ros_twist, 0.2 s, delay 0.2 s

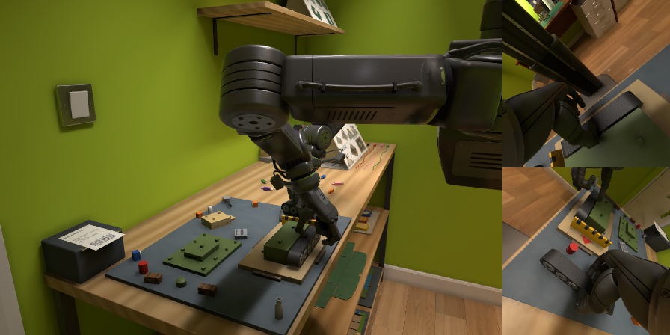R 426 -118 34, -4 -20 -98, 19 96 -21, 13, tips 14 21 90, 14 57 91, 5 36 62, -8 34 56, -18 33 50. L 343 87 51, 21 0 -98, 98 2 21, 18, tips 13 -18 93, 14 -62 92, 5 -36 62, -8 -34 56, -18 -33 50. Base. Camera 142 760 411, 44 -85 -27, -89 -46 -2

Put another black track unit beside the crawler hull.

right_twist: {linear: {x: 0.000, y: 0.000, z: 0.000}, angular: {x: 0.00, y: 0.00, z: 0.00}}
right_gripper: {position: 0.010}
right_thumb: {thumb_x: -0.004, thumb_y: -0.011, thumb_z: 0.000}
right_index: {index_x: -0.004, index_y: 0.012, index_z: 0.001}
right_middle: {middle_x: 0.000, middle_y: 0.000, middle_z: 0.000}
right_ring: {ring_x: 0.000, ring_y: 0.000, ring_z: 0.000}
right_little: {little_x: 0.000, little_y: 0.000, little_z: 0.000}
left_twist: {linear: {x: 0.083, y: 0.057, z: 0.068}, angular: {x: -0.02, y: 0.07, z: 0.99}}
left_gripper: {position: 0.019}
left_thumb: {thumb_x: 0.005, thumb_y: 0.010, thumb_z: -0.009}
left_index: {index_x: 0.000, index_y: 0.000, index_z: 0.000}
left_middle: {middle_x: 0.000, middle_y: 0.000, middle_z: 0.000}
left_ring: {ring_x: 0.000, ring_y: 0.000, ring_z: 0.000}
left_little: {little_x: 0.000, little_y: 0.000, little_z: 0.000}
cmd_vel: {linear: {x: 0.000, y: 0.000}, angular: {z: 0.00}}
